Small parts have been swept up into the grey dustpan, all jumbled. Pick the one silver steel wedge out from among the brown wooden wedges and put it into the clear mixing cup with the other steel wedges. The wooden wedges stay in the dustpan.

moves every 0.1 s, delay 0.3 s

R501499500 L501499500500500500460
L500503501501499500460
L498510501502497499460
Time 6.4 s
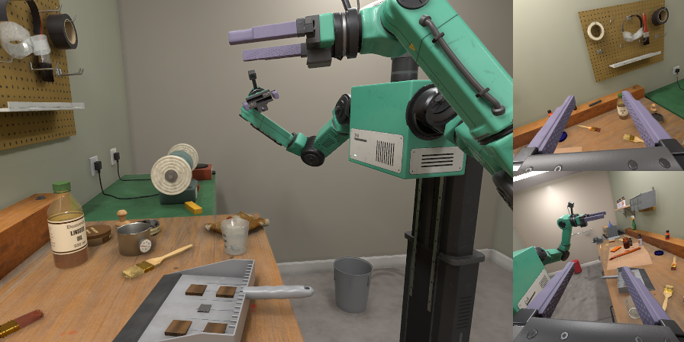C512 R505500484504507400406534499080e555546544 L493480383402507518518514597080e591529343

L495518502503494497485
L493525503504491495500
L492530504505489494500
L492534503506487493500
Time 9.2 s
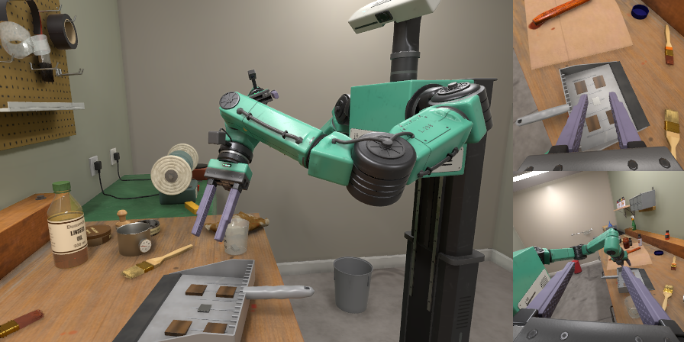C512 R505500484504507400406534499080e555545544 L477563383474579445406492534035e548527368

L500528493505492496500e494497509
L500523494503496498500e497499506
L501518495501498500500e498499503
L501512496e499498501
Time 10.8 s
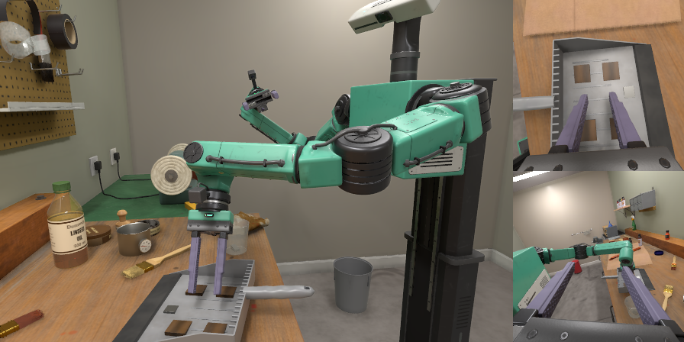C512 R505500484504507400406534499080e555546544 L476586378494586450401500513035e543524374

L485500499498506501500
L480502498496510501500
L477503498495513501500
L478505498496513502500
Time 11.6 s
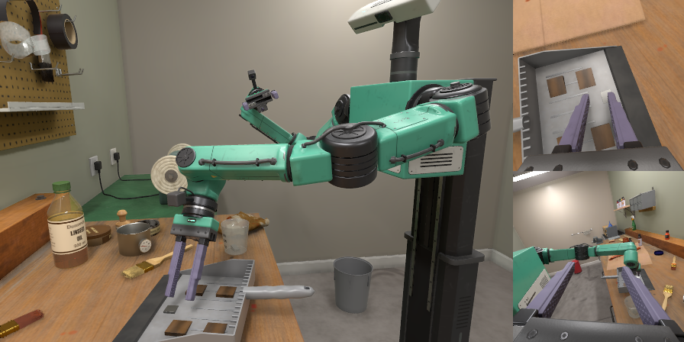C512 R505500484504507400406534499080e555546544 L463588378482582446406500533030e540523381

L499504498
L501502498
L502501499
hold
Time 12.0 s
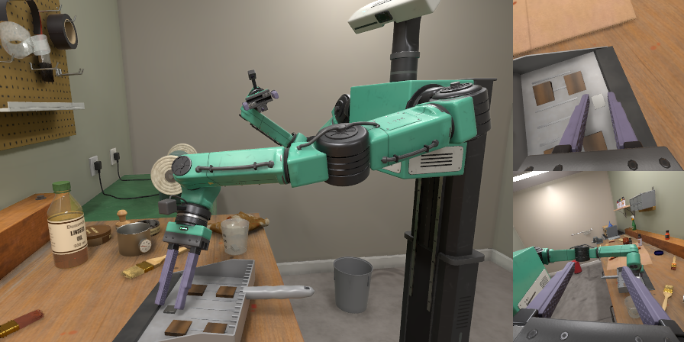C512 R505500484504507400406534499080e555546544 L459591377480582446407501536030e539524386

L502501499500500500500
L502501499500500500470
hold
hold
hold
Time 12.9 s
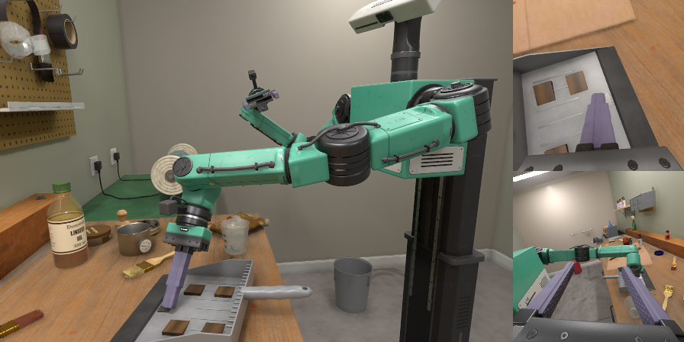C512 R505500484504507400406534499080e555546544 L459591377479581446407500536000e539524386

L504500499
L508500499
L512500499
L516500499
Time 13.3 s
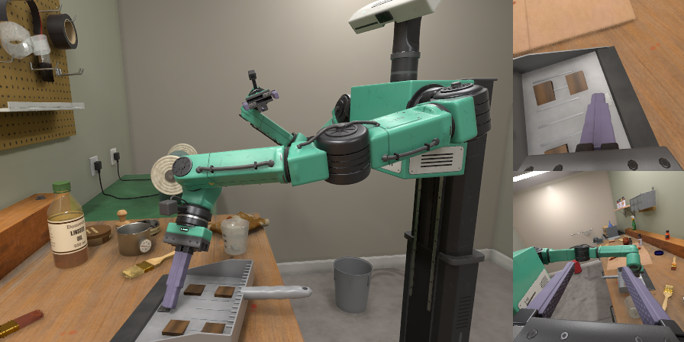C512 R505500484504507400406534499080e555546544 L460591377479581446407500536000e539523386

L519500498
L519500498
L517500499
L514499500
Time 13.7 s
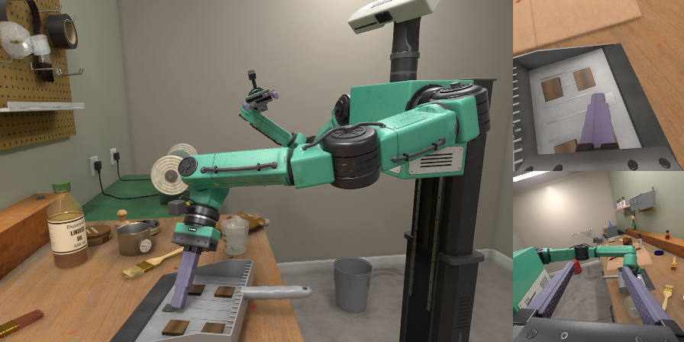C512 R505500484504507400406534499080e555546544 L464591377479581446407500536000e541524380

L511498500
L506495499501498499500
L502491500502495499535
L499488501503490499500
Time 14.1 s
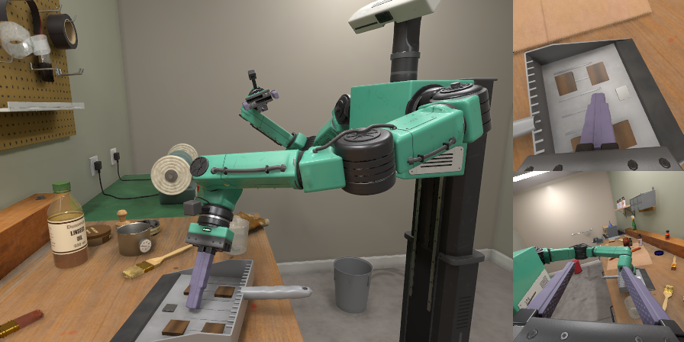C512 R505500484504507400406534499080e555546544 L471591377479581446407500536000e544525373

L498488502505485499500
L496490504505486499500
L496493505503489499500
L499497503502494500500
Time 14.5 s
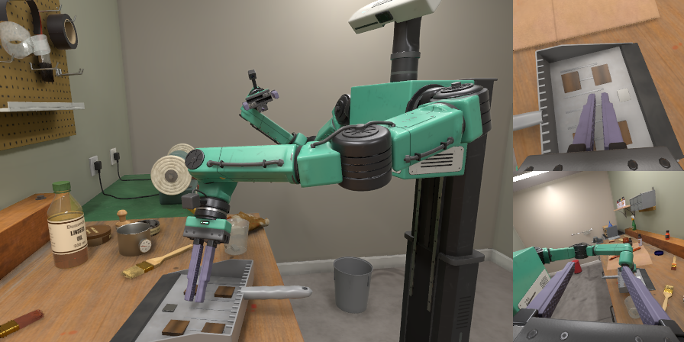C512 R505500484504507400406534499080e555546544 L471588377486584447403500525024e543523375

L501499500
hold
hold
L496501497
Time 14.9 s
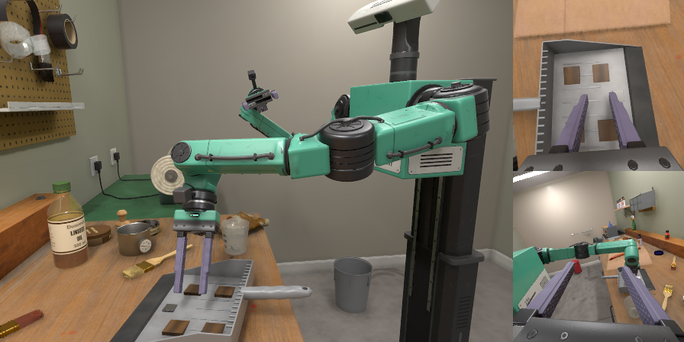C512 R504500485504507400406534499080e555546544 L469585379494586450401500512035e539521382

L492504495
L492508494499500500500
L493511495
L497510497
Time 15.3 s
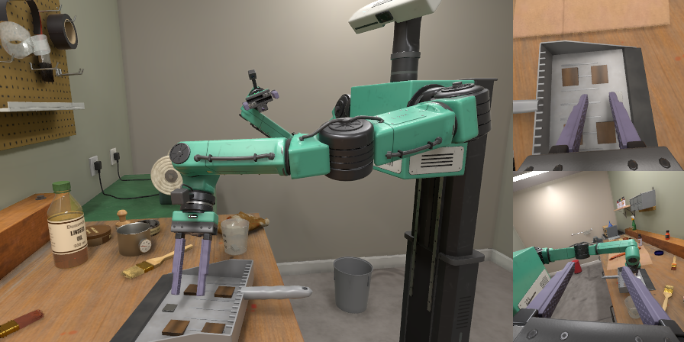C512 R505500484504507400406534499080e555546544 L468586378494586450401500512035e539521383

L500507498500501501500
L502504498
L502502499
L505501499
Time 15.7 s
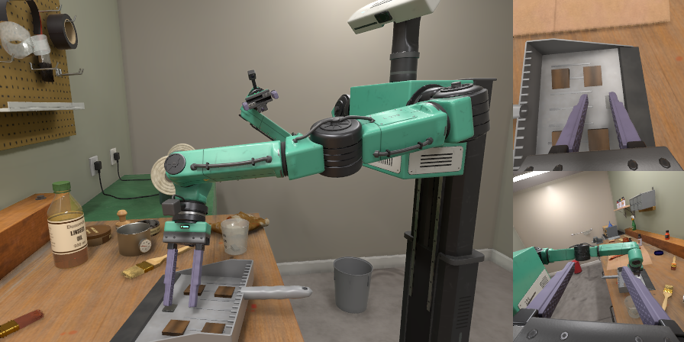C512 R505500485504507400406534499080e555546544 L465591376494586449401501512035e537521391

R501500499 L508501499
L511501499
L515501498
L517501498
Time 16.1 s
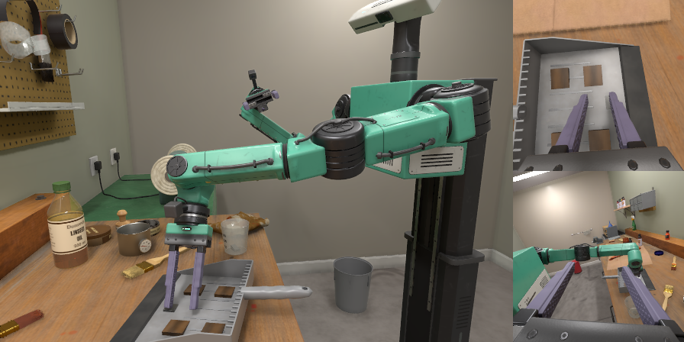C512 R505500485504507400406534499080e555546544 L465591376493586449401500513035e538522389

L517501499
L514501499
L511501499
L506497500
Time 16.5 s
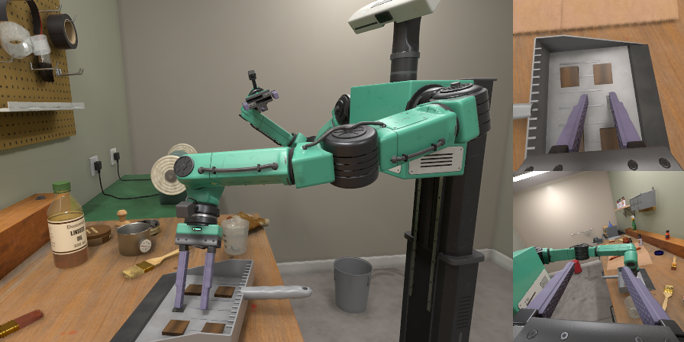C512 R505500484504507400406534499080e555546544 L471591376492586449401499513035e540524381

L501492500
L495486502
L491485504
L489489505
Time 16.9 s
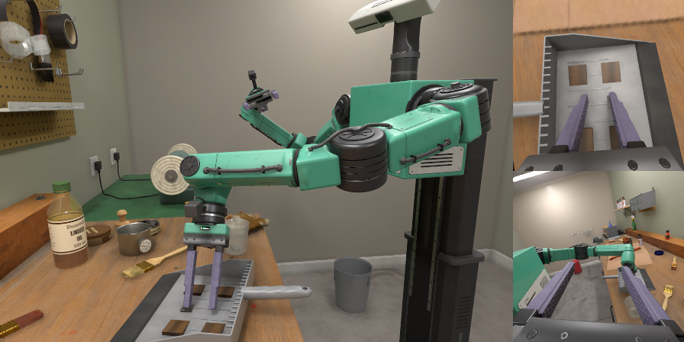C512 R505500484504507400406534499080e555546544 L474591376493586449401500513035e542524377

L490494505
L495497503
L499498500
hold
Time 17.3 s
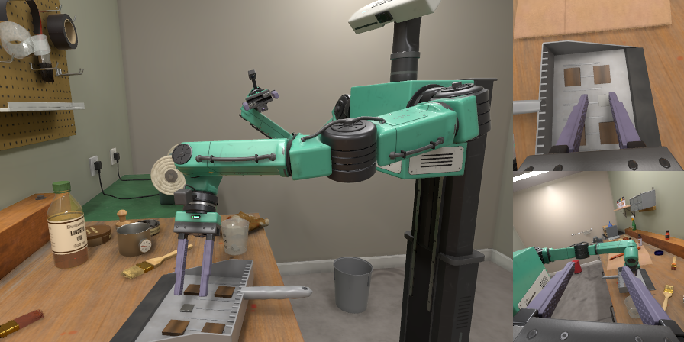C512 R505500484504507400406534499080e555546544 L469586378494586449401500512035e540521381

hold
L501504498500499500500
L501510497500498500500
L501512496
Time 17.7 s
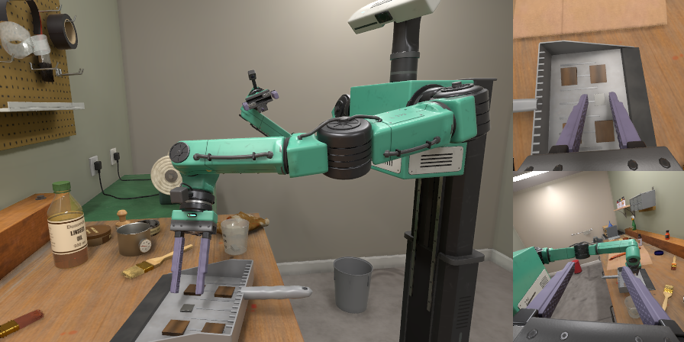C512 R505500484504507400406534499080e555546544 L468585379494586449401500513035e539521384

L501511496500499501500
L502508497
L502505498500499500500
L502502498
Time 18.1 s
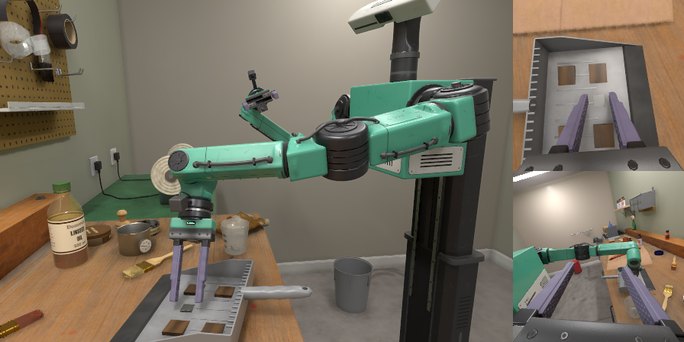C512 R505500484504507400406534499080e555546544 L467590378495586449401500511035e538522386

hold
L501500499
L501500499500500500465
hold
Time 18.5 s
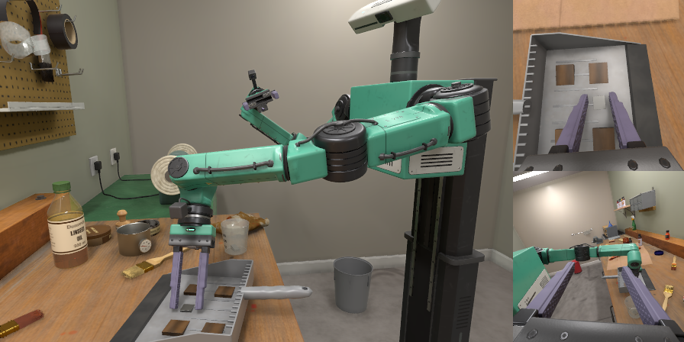C512 R505500484504507400406534499080e555546544 L467592377495586449400500509035e538523388

hold
L502500499
hold
hold
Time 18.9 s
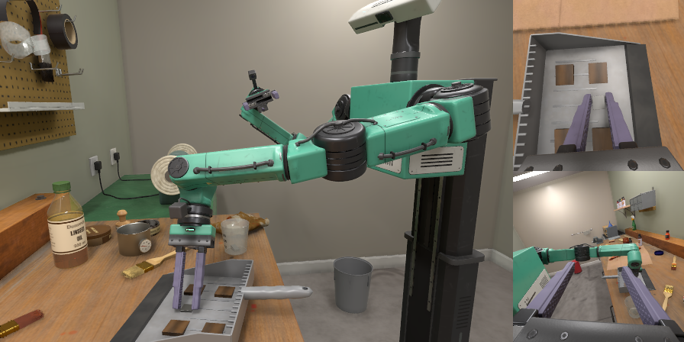C512 R505500484504507400406534499080e555546544 L467592377495586449400500509020e538522388

L502495500
L503488500
L503479502501500500500
L504472506502500500500
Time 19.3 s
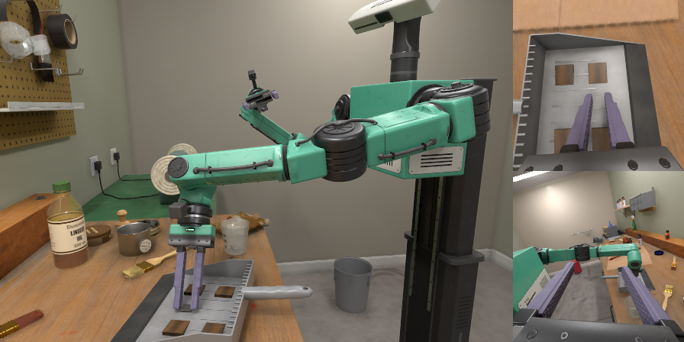C512 R505500484504507400406534499080e555546544 L467592377495586449400500509020e538522388

L506466513504500500500
L508463521506500500500
L511466531508500499500
L514472539510500498500
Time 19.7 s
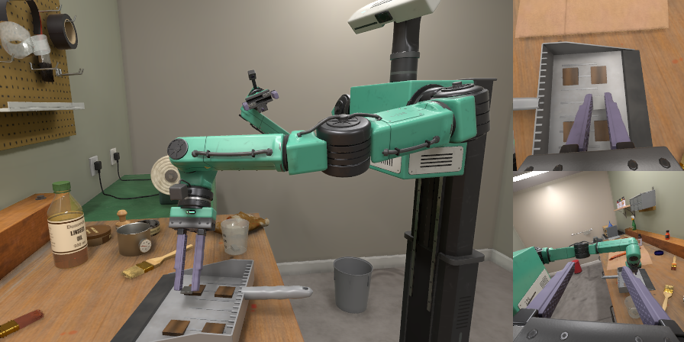C512 R505500484504507400406534499080e555546544 L468582379495587451400500510020e538520384

L515479545511500498500
L515485548512500499500
L516491550513499499500
L517496550513499498500
